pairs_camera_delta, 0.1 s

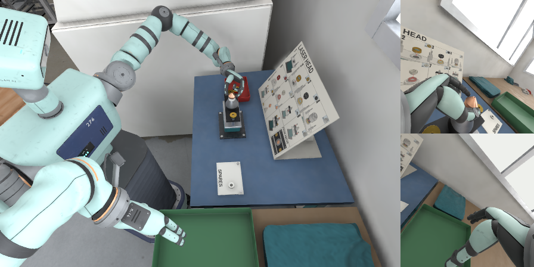R -82 194 427, 11 57 82, 91 28 -31, 81, tips 13 -10 103, 18 89 104, 3 90 105. L 131 -159 827, -28 93 -23, -93 -21 29, 19, tips 14 -17 104, 13 -60 104, 5 -37 54. Base. Camera 801, -11 -57 -82

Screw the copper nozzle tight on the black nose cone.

R: position x=+0 y=+0 z=+0 | L: position x=-8 y=-10 z=-13 rotation rx=-0.2 ry=+0.0 rz=+0.0 grip=+24 thumb thumb_x=-1 thumb_y=+16 thumb_z=+0 index index_x=-1 index_y=-20 index_z=+1 middle middle_x=+0 middle_y=+1 middle_z=+5 | base forward=+0 left=+0 turn_left=+0.0
